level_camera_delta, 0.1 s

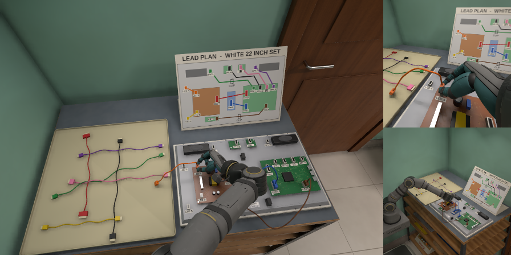R 26 691 342, -68 73 1, -3 -4 100, 2, tips 12 29 104, 13 49 105, 5 38 53. Base. Camera 1601, 0 81 59, 100 0 0

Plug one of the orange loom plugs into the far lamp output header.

R501502500499500501499t502512496i502488496m500500500 B500500500
